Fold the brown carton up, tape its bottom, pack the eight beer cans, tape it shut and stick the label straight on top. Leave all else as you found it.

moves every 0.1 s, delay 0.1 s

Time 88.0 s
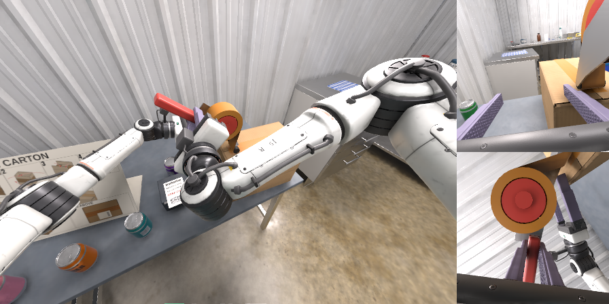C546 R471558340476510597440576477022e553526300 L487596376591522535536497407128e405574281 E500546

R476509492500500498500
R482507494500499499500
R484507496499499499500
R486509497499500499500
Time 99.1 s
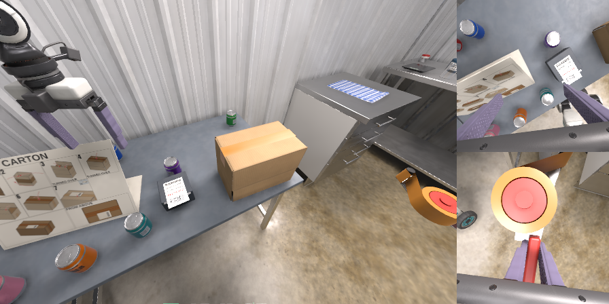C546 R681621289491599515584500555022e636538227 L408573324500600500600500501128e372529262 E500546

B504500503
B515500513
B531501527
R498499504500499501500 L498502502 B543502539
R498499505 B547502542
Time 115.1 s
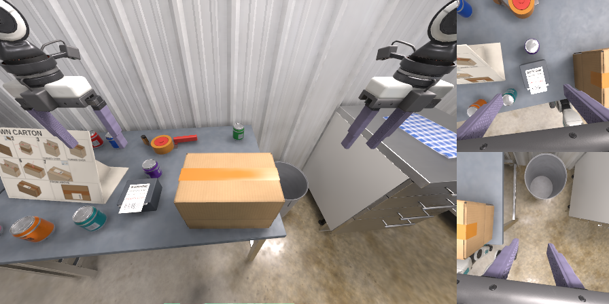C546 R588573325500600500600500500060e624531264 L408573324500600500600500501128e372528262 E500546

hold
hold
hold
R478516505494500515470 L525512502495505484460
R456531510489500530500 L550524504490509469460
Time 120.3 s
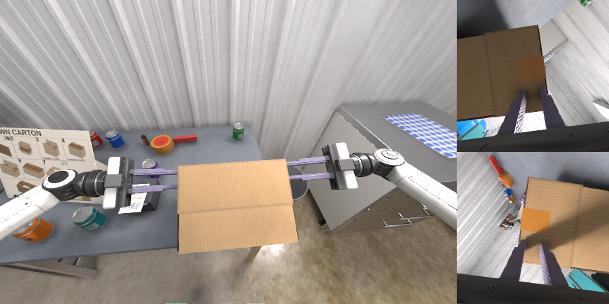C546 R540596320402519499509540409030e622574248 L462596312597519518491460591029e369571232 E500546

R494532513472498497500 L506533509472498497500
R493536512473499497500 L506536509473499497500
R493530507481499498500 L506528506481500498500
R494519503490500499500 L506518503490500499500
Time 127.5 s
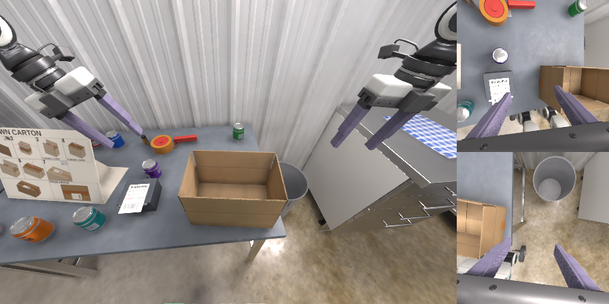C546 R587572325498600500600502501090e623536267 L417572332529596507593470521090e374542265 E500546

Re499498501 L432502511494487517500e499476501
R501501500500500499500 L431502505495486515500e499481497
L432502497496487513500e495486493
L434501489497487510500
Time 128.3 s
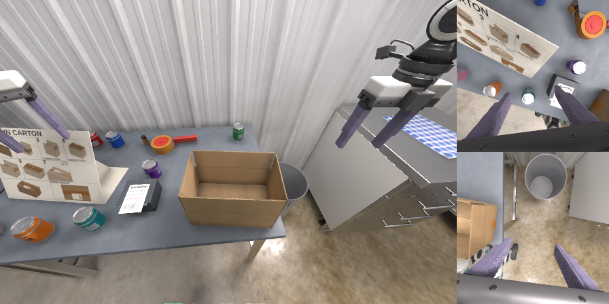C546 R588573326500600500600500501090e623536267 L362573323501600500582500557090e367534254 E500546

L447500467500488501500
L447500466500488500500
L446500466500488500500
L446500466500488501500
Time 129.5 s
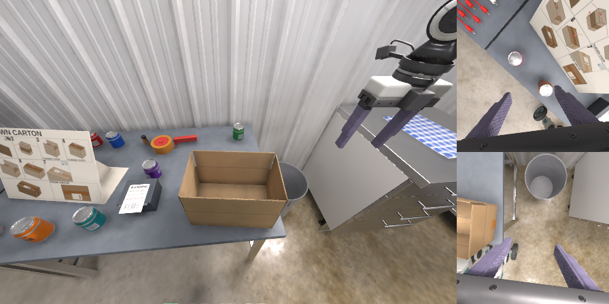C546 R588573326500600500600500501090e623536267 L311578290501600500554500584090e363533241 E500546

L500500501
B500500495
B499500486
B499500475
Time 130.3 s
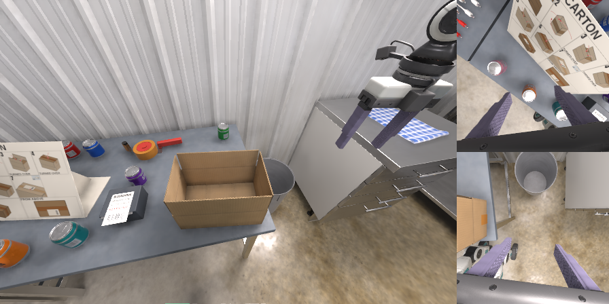C546 R588573325500600500600500501090e623536266 L311578290500600500553500585090e363533241 E500546

B499500435
R501501500500501500500 L501500501 B499500429
B498500425
B498500422
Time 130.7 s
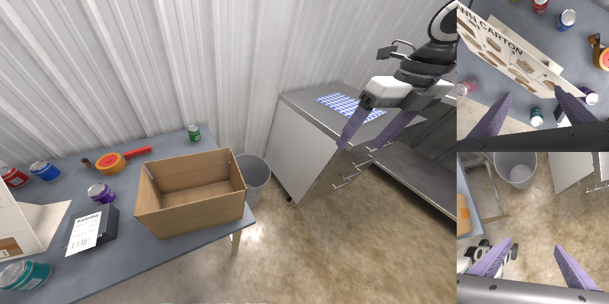C546 R588573325500600500600500500090e621536270 L312578291500600500553500585090e362533237 E500546

B499500421
B499500420
R500500500 B499500421
B499500424
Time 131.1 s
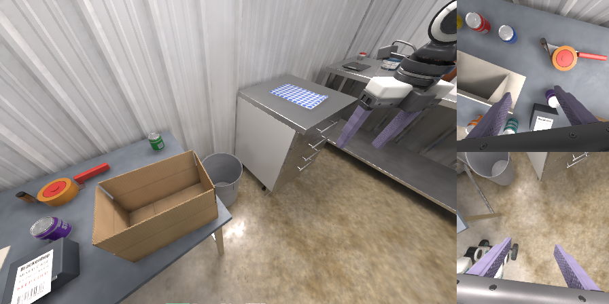C546 R588573325500600500600500500090e623536266 L312578291500600499553500585090e363533241 E500546

B499500428
B498500432
R499500500 B498500438
B499500445
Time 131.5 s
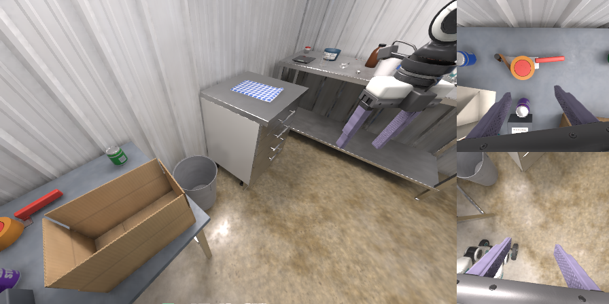C546 R588573325500600500600500500090e622536269 L312578291500600499553500585090e362533239 E500546

L499500499 B500500453
R499500501 B500500461
L499500499 B499500471
B499500481
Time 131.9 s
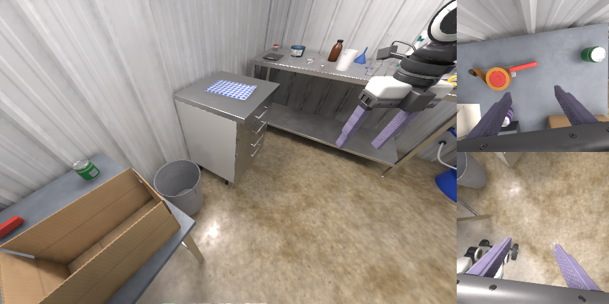C546 R588573325500600500600500500090e623536266 L311578290500600499553501585090e363533241 E500546

R499499500 L499500499 B500500491
R499500501500499500500 L499500499 B506500491
R499500501 B520500480
R501501501 B535499463
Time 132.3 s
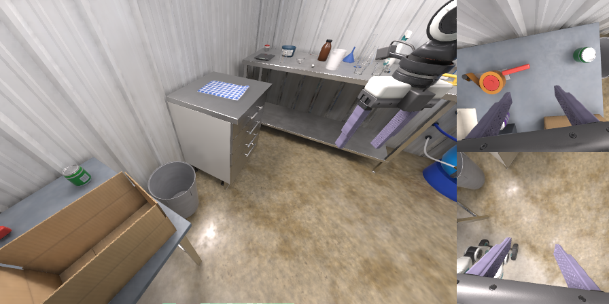C546 R588572326500600501600500501090e622537268 L311578290500600501553499585090e363533238 E500546

L502501506 B546498452
B548498450
B540499458
B526499473
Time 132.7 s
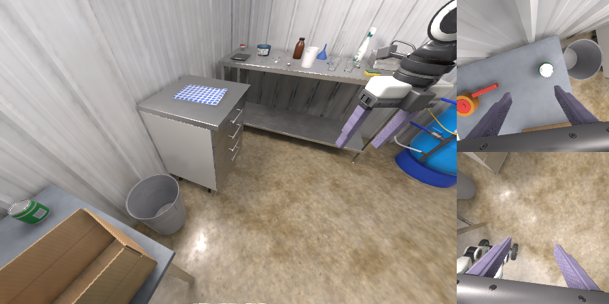C546 R588573325500600500600500501090e623536266 L311578290500600499554501584090e363533240 E500546

L499499496 B509500490
R499498498 L498499495
L498500496
hold
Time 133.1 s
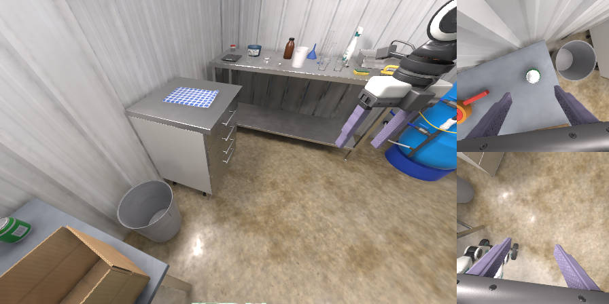C546 R588573326500600500600500501090e623536267 L311578290500600500553500585090e363533241 E500546

hold
hold
hold
hold
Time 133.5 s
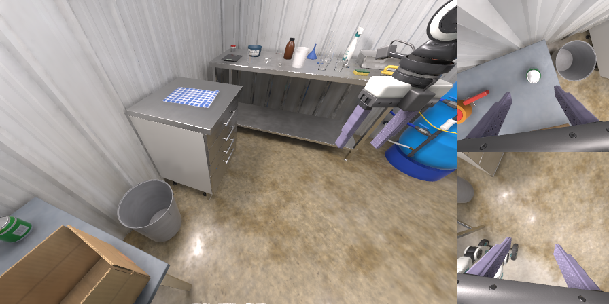C546 R588573326500600500600500501090e623536267 L311578290500600500553500585090e363533241 E500546

hold
L502525501
L504550501
L502561499
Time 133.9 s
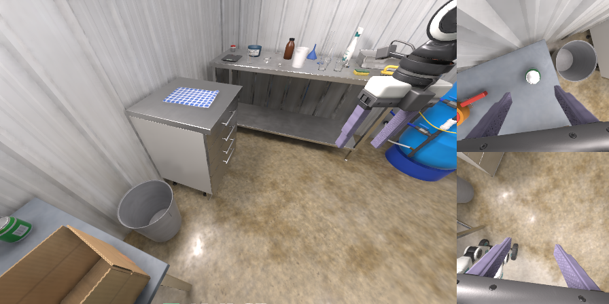C546 R588573326500600500600500501090e623536267 L312588290500600499553501585090e362536237 E500546

L501562499
L501563500
L500558500
L500536500
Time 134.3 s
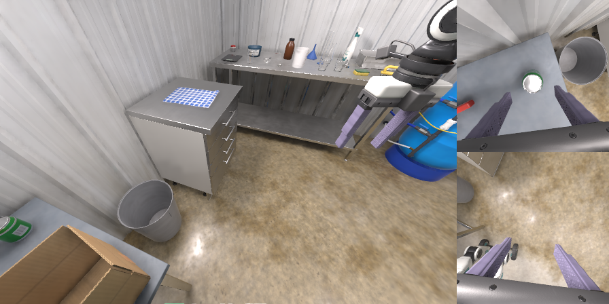C546 R588573326500600500600500501090e623536267 L312615290500600499553501585090e362541235 E500546

hold
hold
hold
hold
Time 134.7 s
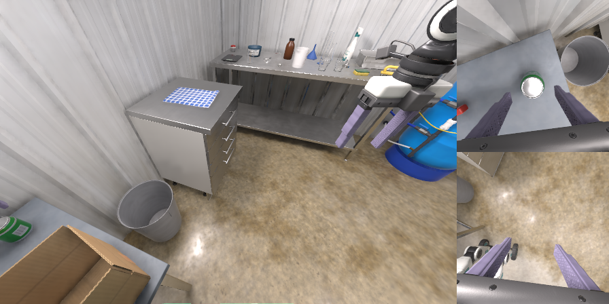C546 R588573326500600500600500501090e623536267 L312618290500600500553500585090e362541235 E500546

hold
L500514499
L500528499
L500529499
L499522499
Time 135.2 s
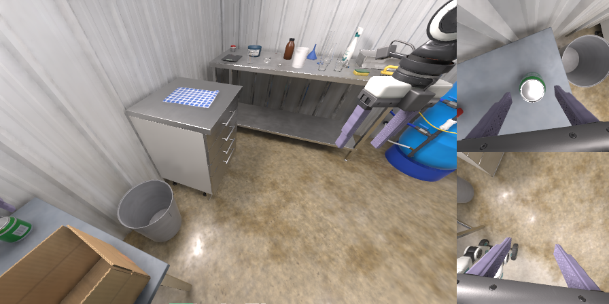C546 R588573326500600500600500501090e623536267 L312628290500600500553500585090e362544236 E500546

L500519499
L500518500
L500511500
hold
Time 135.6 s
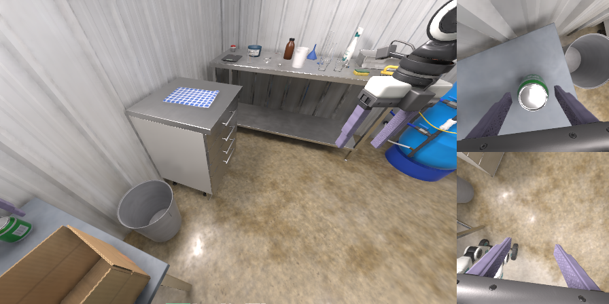C546 R588573326500600500600500501090e623536267 L312634290500600500553500585090e363546238 E500546

hold
hold
L500500500500500500468
hold
hold
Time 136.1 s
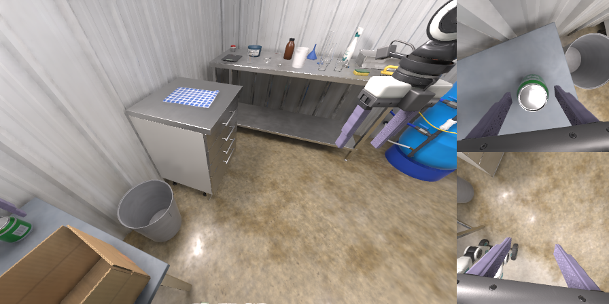C546 R588573326500600500600500501090e623536267 L312633290500600500553500585088e363546238 E500546

hold
hold
hold
L501496502
L509477509500499500490
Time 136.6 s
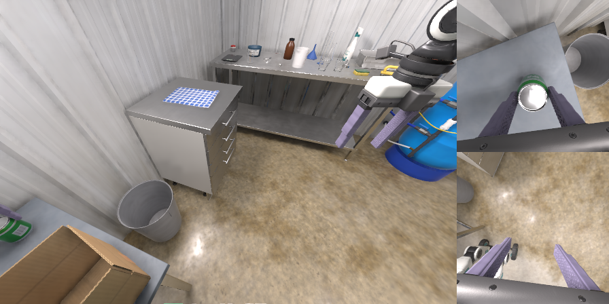C546 R588573326500600500600500501090e623536267 L312633290500600500553500585065e363546238 E500546

L519456517500498500500
L530449525501496500500
L539454532501495499500
L543459536500495499500e501494511
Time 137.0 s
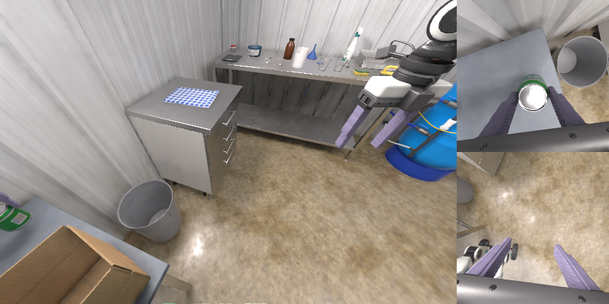C546 R588573326500600500600500501090e623536267 L322616298499600500550500587065e362541235 E500546

L544462538500495500500e503495519
L545462537500495500500
L547464536500496499500
L548466536500496499500
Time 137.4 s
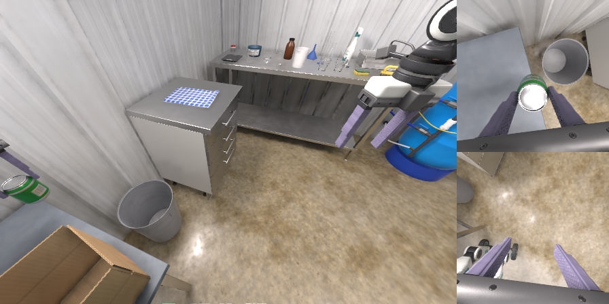C546 R588573326500600500600500501090e623536267 L341600314500600500543501590065e364540245 E500546

L548468536501496500500
L549468536501496500500
L550469536500495500500
L550470537500495500500
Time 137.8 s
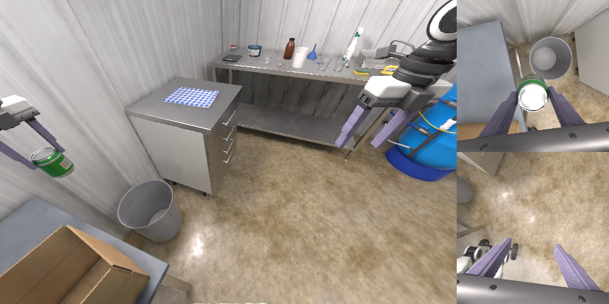C546 R588573326500600500600500501090e623536267 L362586330500600500537500593065e371538261 E500546

L550470537501496500500
L550469536501496500500e532482539
L547471533500496500500e535479535
L529481520
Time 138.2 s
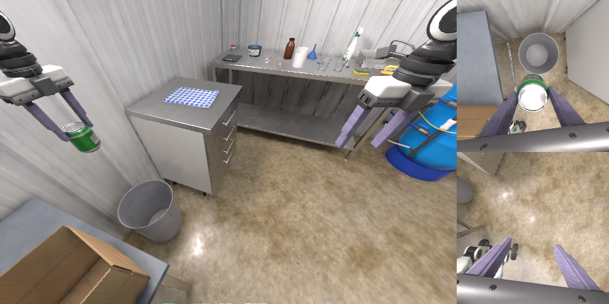C546 R588573326500600500600500501090e623536267 L384572346500600500531501595065e385530278 E500546

L510494507
hold
L498500499
hold
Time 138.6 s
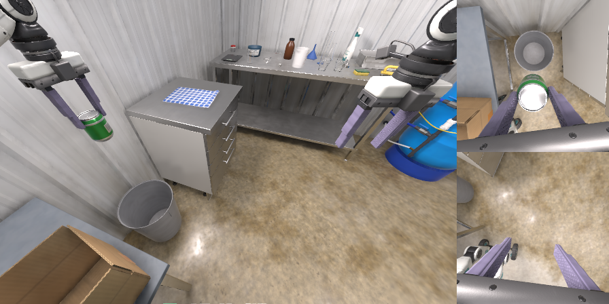C546 R588573326500600500600500501090e623536267 L389570350500600500529500596065e387530280 E500546

hold
hold
hold
hold
hold
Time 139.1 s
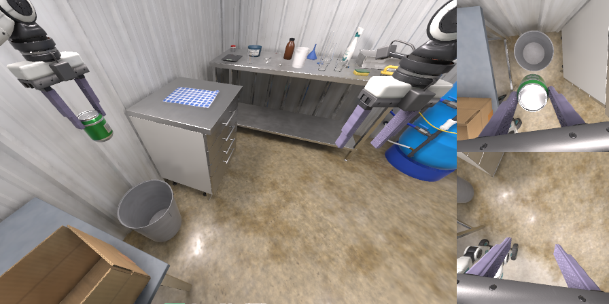C546 R588573326500600500600500501090e623536267 L389570350500600500530500596065e387530280 E500546

B497500497
B489500489
B478500478
L502497498 B466501466
R502499497 B456502456
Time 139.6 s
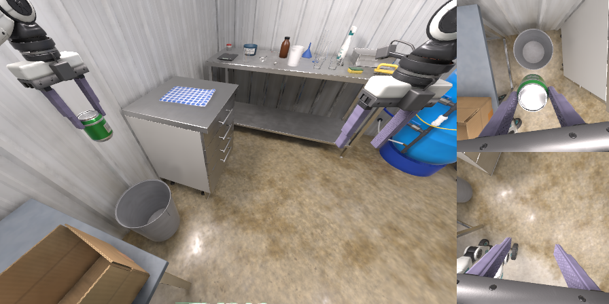C546 R588573325500600500600500501090e623536266 L389570349500600499530501596065e387529279 E500546

L501497499 B448503448
L501498499501500500500 B442503441
B438503436
B435504434
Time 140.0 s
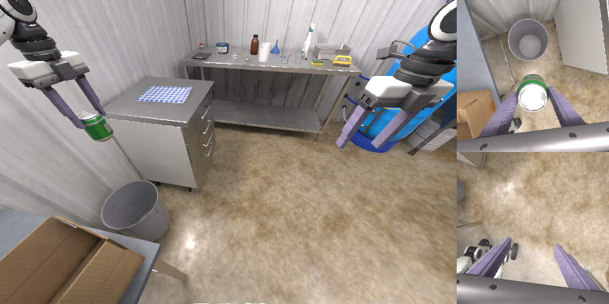C546 R588573325500600500600500501090e625536260 L389570350500600500530500596065e389530279 E500546

L500499500 B435504434
R500499499 L499499500 B437504436
B442504440
B448503446
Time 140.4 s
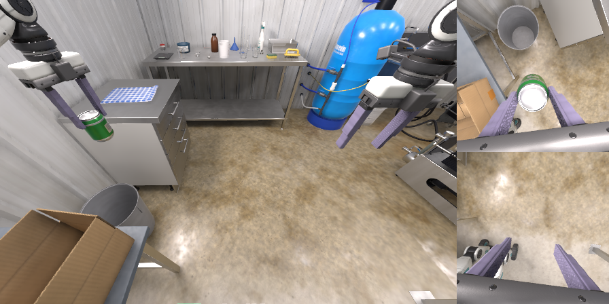C546 R588573325500600500600500501090e624536261 L389570350500600500530500596065e388530280 E500546

R499500501 B456502454
L499500500 B465501464
R499501502 B476501475
B487500487
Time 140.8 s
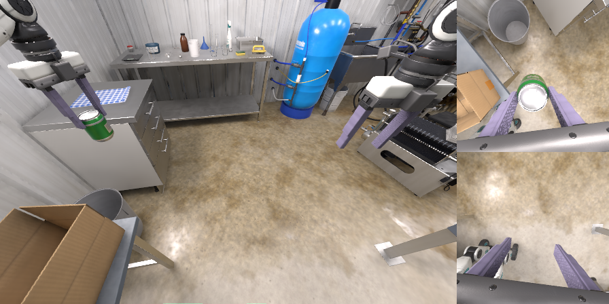C546 R588573325499600500600501501090e623536265 L389570350500600500530500596065e387530280 E500546

R498501502 L498501501 B494500498
B489500506
B476500512
B462499516
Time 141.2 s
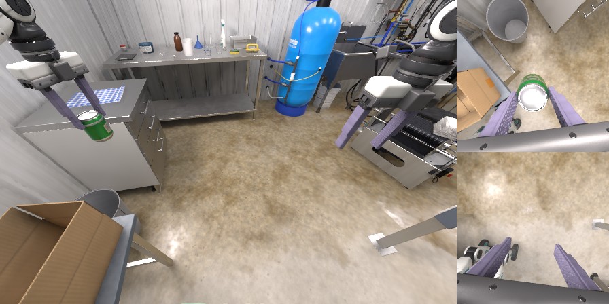C546 R588573325500600499600500501090e623536265 L389570349500600500530501596065e386529276 E500546

B451499520
R500499499 L500497498 B443499524
B438498526
B437498527
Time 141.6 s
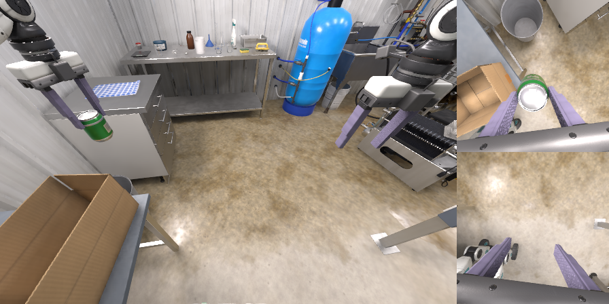C546 R588573326500600500600500501090e622536264 L389570349500600500530500596065e386530274 E500546

B438499527
B443499525
B450499521
B460499517
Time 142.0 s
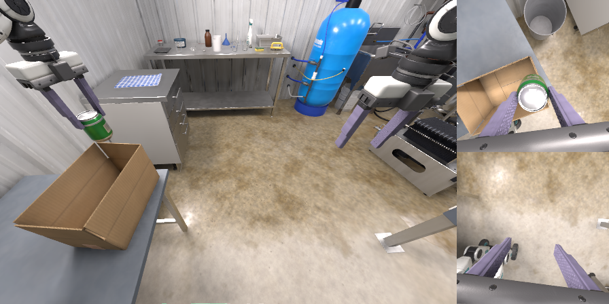C546 R588573326500600500600500501090e623536266 L389570349500600501530500596065e386530276 E500546

L502500502 B471499513
R501501501 B484500507
hold
hold
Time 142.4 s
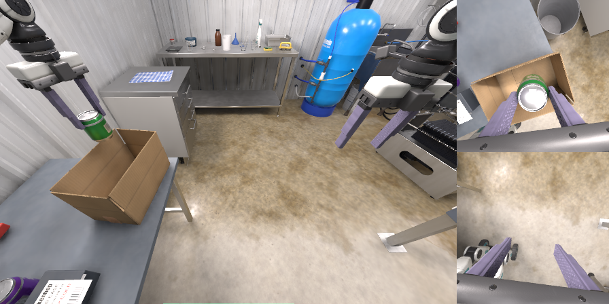C546 R588573326500600500600500501090e623536267 L389570350500600501530499596065e387530280 E500546

L500500501
hold
hold
hold
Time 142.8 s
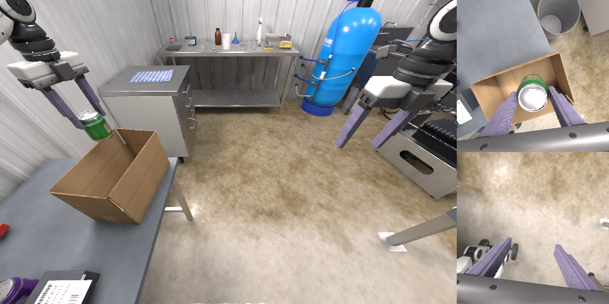C546 R588573326500600500600500501090e623536267 L389570350500600500530500596065e387530280 E500546

hold
L500509499500499500500
L499517498
L499513499
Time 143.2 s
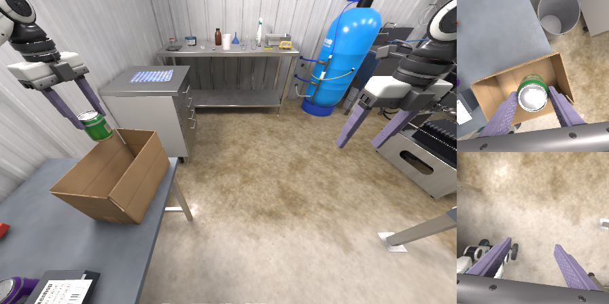C546 R588573326500600500600500501090e623536267 L389573349500600500529500596065e385532279 E500546

hold
hold
hold
hold
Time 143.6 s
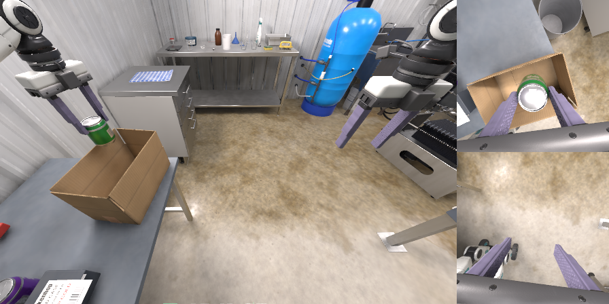C546 R588573326500600500600500501090e623536267 L389575349500600500529500596065e385533278 E500546

hold
L500499501
hold
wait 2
L500526499
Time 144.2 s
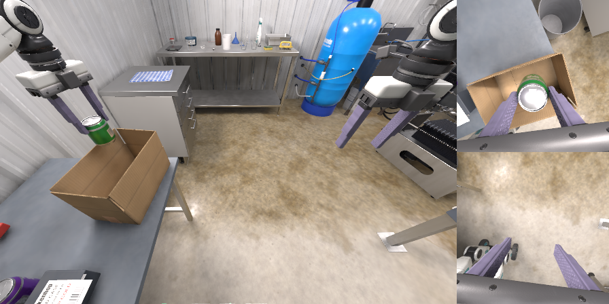C546 R588573326500600500600500501090e623536267 L389575350500600500529500596065e385532279 E500546

L500552499
L499564499
L500560500
L501551500e498518496
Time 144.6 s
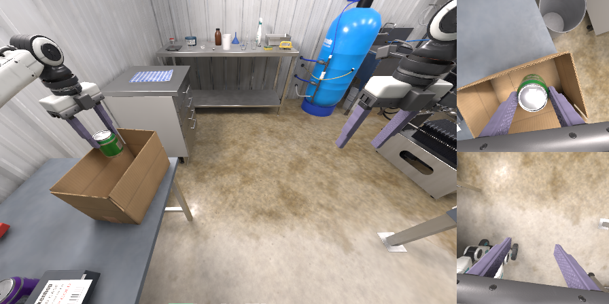C546 R588573326500600500600500501090e623536267 L389597349500600500529500596065e383544275 E500546

L500542500
L500538500
L500537500
L500533500
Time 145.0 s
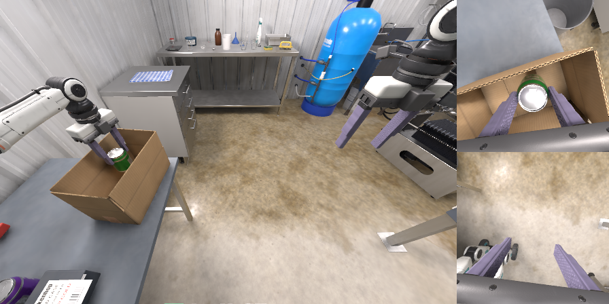C546 R588573326500600500600500501090e623536267 L388618349500600500529500596065e383551274 E500546

L500530500
L500527500
L500524500
L500514500
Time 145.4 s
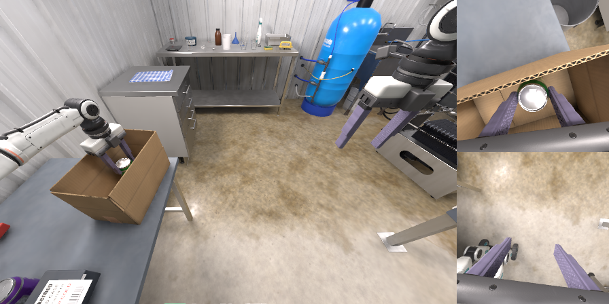C546 R588573326500600500600500501090e623536267 L388629349500600500529500596065e385556275 E500546

hold
hold
L500500500500500500510
L500500500500500500507
